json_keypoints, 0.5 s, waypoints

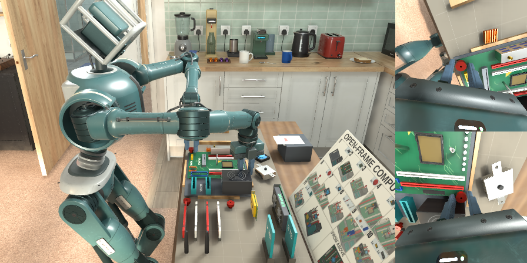R 530 -76 54, 0 0 -100, 95 30 0, 28. L 328 106 54, 0 -1 -100, 87 -49 0, 31. Base. Camera 376 -1080 683, -2 91 -42, 100 2 0
{"right": {"points": [530.2, -75.9, 173.7, 507.8, -82.9, 53.6, 553.1, -68.4, 53.7]}, "left": {"points": [328.3, 107.4, 174.2, 350.3, 93.4, 54.4, 305.9, 118.4, 54.1]}, "base": [0.0, 0.0, 0.000]}

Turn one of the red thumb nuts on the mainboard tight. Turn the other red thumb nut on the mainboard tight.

{"right": {"points": [531.0, -77.0, 174.5, 512.6, -69.0, 54.7, 548.9, -82.2, 54.4]}, "left": {"points": [328.5, 107.9, 174.5, 339.2, 90.2, 54.6, 316.6, 123.1, 54.4]}}
